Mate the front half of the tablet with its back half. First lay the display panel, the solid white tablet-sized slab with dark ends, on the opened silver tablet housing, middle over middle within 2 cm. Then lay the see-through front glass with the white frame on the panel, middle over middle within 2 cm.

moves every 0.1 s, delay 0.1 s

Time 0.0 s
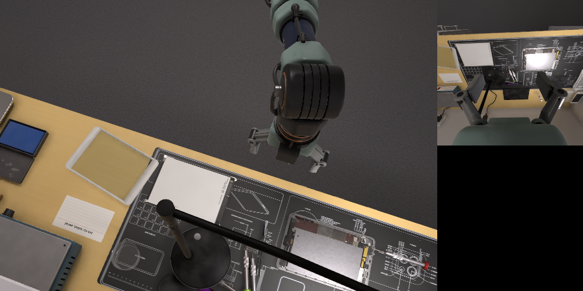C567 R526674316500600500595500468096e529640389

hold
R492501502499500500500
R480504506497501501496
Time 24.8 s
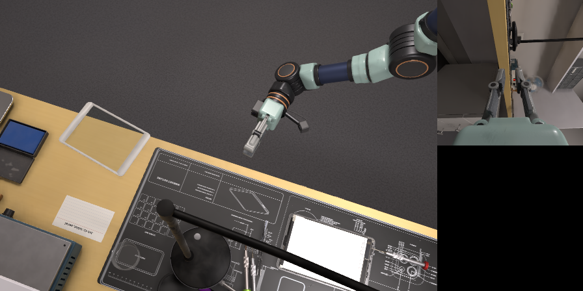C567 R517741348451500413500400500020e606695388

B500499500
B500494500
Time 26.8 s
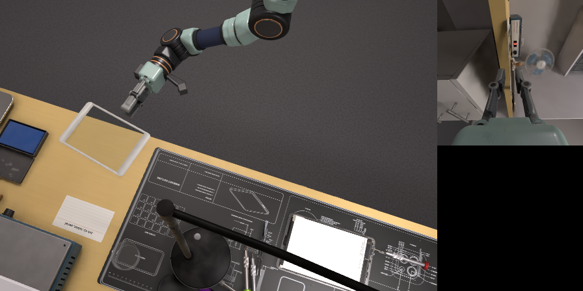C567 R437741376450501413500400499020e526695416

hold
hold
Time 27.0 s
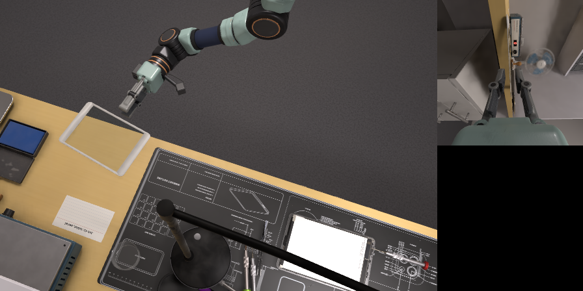C567 R437742376450501413500400499020e527695416

hold
hold
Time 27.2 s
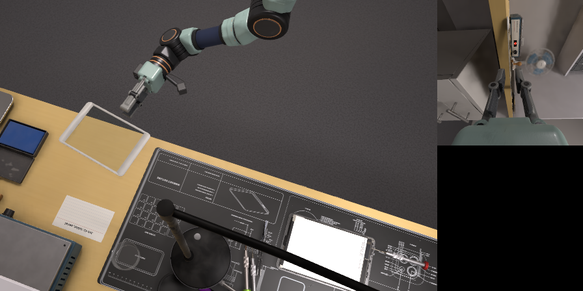C567 R437741376450501413500400499020e527695416

R496500496
R492500493
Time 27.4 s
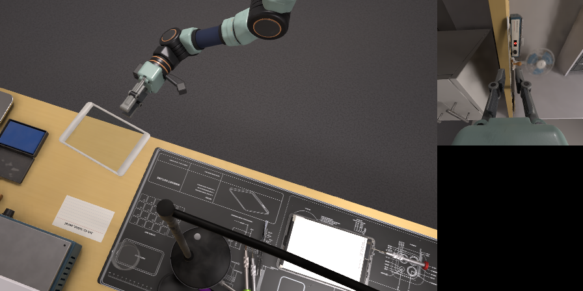C567 R437742375450501413500400499020e526695416

R490500490
R491500490
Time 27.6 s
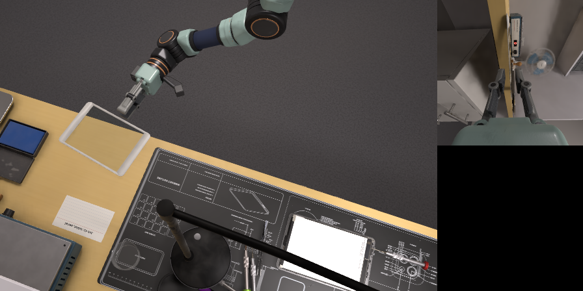C567 R435741373450501413500400500020e524695416

R493500489499500500500
R494500490499500500480
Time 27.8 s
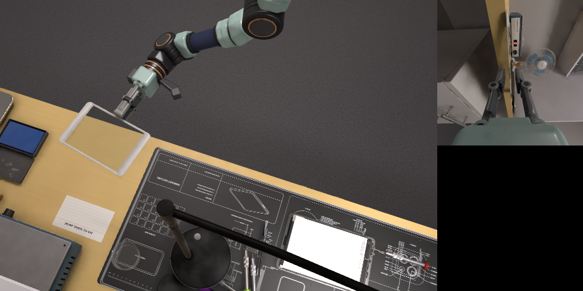C567 R433742371450500413500400500020e522694415

R495500493
R498500496
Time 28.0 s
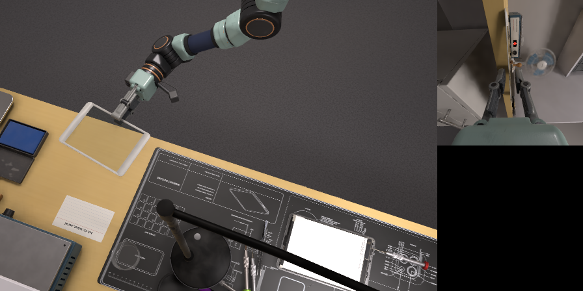C567 R432742369450500413500400501010e521694415

hold
hold
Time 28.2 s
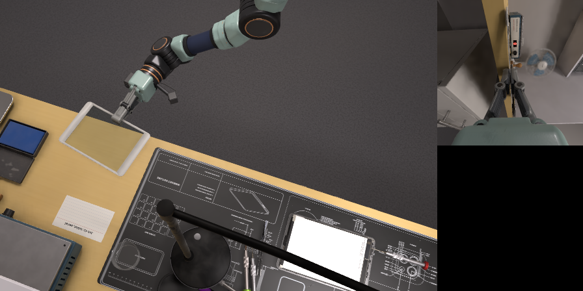C567 R432741369450500413500400500001e521694415

hold
R500494500
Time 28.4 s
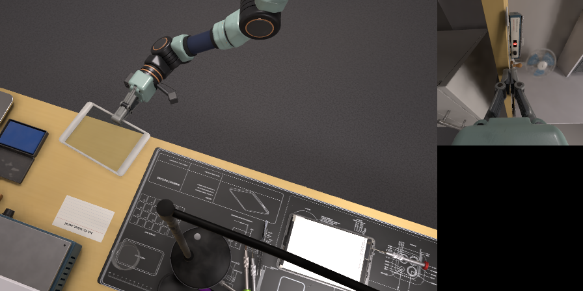C567 R432741369450500413500400500000e521694415

R500487500501500501500
R500478500
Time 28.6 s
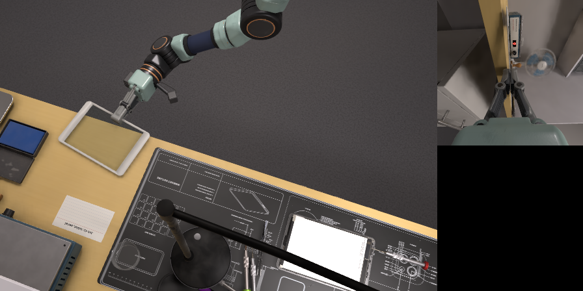C567 R432739369450501413500400499000e523695415

R500473500
R500481500499500500500
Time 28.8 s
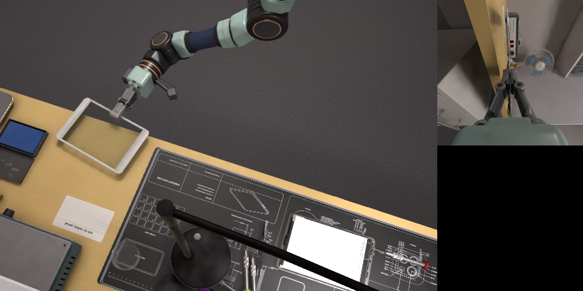C567 R432733369450501413500400499000e527695415

R501492500
hold
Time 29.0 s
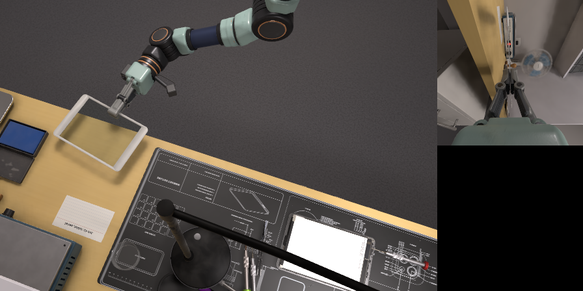C567 R432731369450500413500400500000e528695415

R500500500
B500501500
B500505500
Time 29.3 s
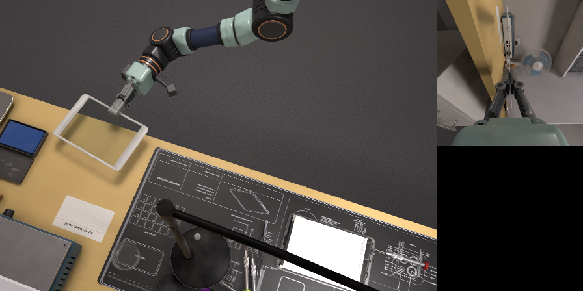C567 R432731369450500413500400500000e528695415

B500512500
B500520500
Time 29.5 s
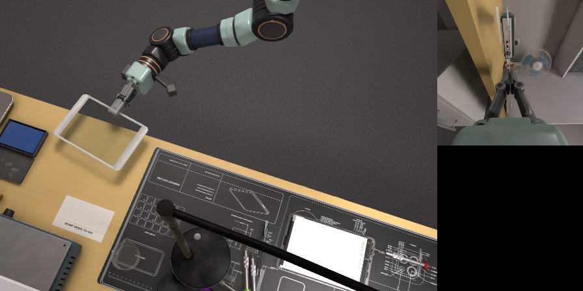C567 R433731369450500413500400500000e530695414

B500528500
B500537500
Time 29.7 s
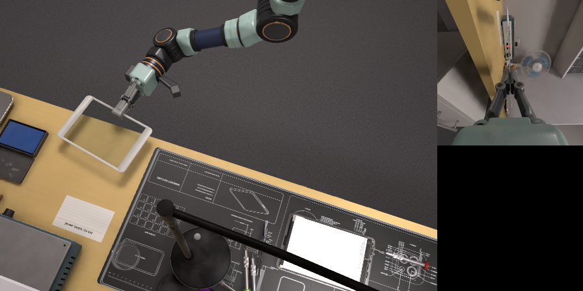C567 R437731367450500413500400500000e535695412

B500545500
B499550501
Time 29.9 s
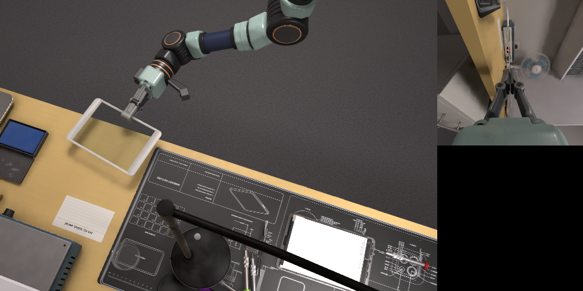C567 R445731364451500413500400500000e544695409

B499556501
B500561500
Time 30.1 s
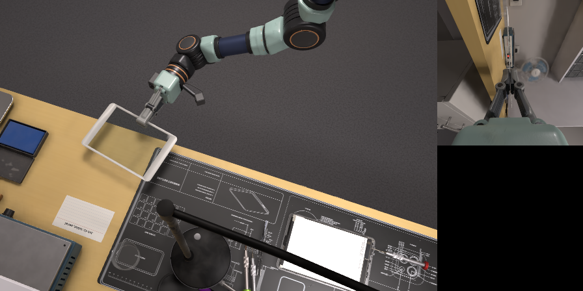C567 R456731361451500413500400500000e555695405

B500565500
B500569500
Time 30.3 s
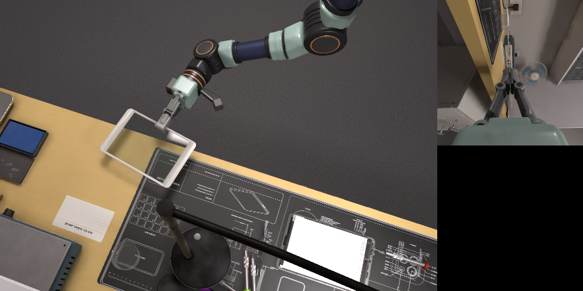C567 R468731356451500413500400500000e568695401

B499572501
B499573500
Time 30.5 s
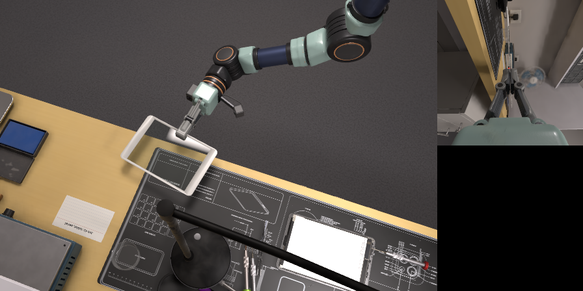C567 R482731352451500413500400500000e582695396

B499572500
B500573500
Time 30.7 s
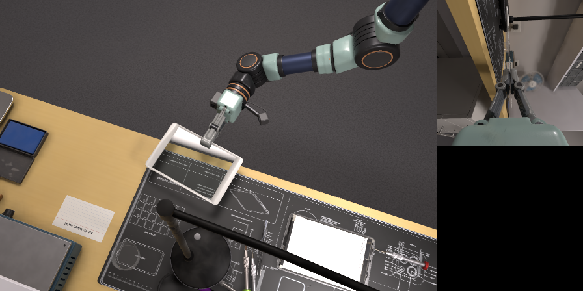C567 R497731347450500413500400500000e597695391

B500571501
B500568501
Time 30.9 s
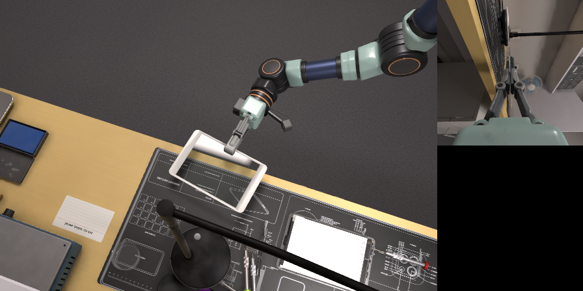C567 R512732342451500413500400500000e611695386

B499566500
B499561500
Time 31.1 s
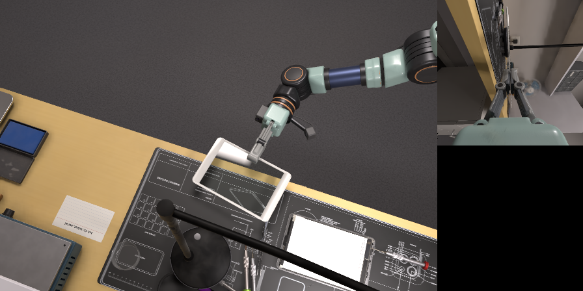C567 R525731337451500413500400500000e624695382

B500555500
B500548501
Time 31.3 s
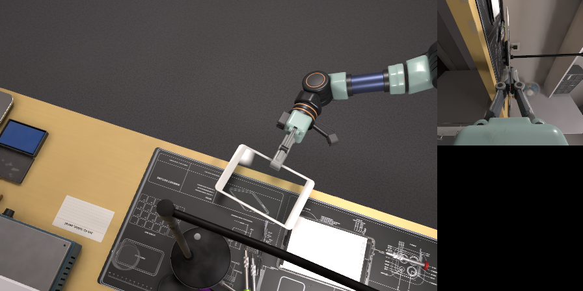C567 R537732333451500413500400500000e635695378

B500542500
B500534500
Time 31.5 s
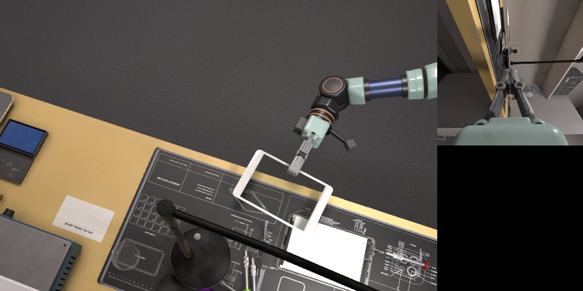C567 R547731329451500413500400500000e644695375

B500526500
B500519500
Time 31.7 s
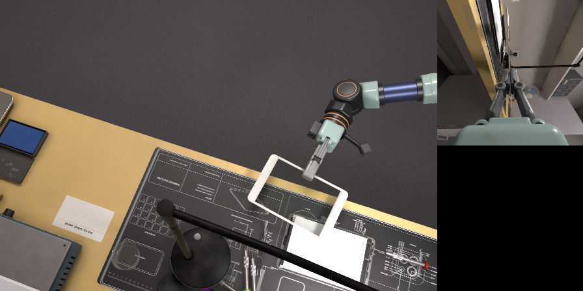C567 R553731327451500413500400500000e650695373

B500510500
hold
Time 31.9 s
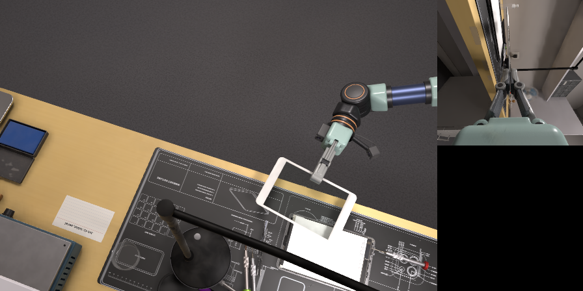C567 R556732326451500413500400500000e652695372

hold
hold
